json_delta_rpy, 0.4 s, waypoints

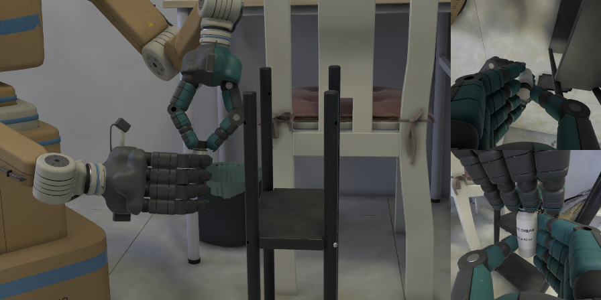R 633 223 435, 24 96 -17, 96 -21 17, 27, tips 0 -26 179, 43 27 184, 14 27 184, -14 27 184, -43 27 184. L 628 256 516, 12 -27 -96, 63 77 -14, 15, tips 0 21 179, 43 -20 183, 14 -20 183, -14 -20 183, -43 -20 183. Camera 1800 -537 862, -78 57 -25, 59 81 -3

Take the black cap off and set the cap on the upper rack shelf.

{"right": {"position": {"x": 0.4, "y": 1.6, "z": -1.4}, "rotation": {"roll": -0.7, "pitch": -0.5, "yaw": -1.1}, "grip": 0.07, "thumb": {"thumb_x": 0.0, "thumb_y": 18.7, "thumb_z": -5.7}, "index": {"index_x": 0.0, "index_y": -19.0, "index_z": -8.0}, "middle": {"middle_x": 0.0, "middle_y": -14.8, "middle_z": -6.2}, "ring": {"ring_x": 0.0, "ring_y": -13.0, "ring_z": -4.0}, "little": {"little_x": 0.0, "little_y": -12.2, "little_z": -3.7}}, "left": {"position": {"x": 1.5, "y": -0.9, "z": 0.0}, "rotation": {"roll": -1.1, "pitch": 2.2, "yaw": 8.5}, "grip": 0.00, "thumb": {"thumb_x": 0.0, "thumb_y": -21.1, "thumb_z": -9.0}, "index": {"index_x": 0.0, "index_y": 10.1, "index_z": -3.4}, "middle": {"middle_x": 0.0, "middle_y": 11.1, "middle_z": -3.9}, "ring": {"ring_x": 0.0, "ring_y": 11.1, "ring_z": -3.9}, "little": {"little_x": 0.0, "little_y": 10.1, "little_z": -3.4}}}
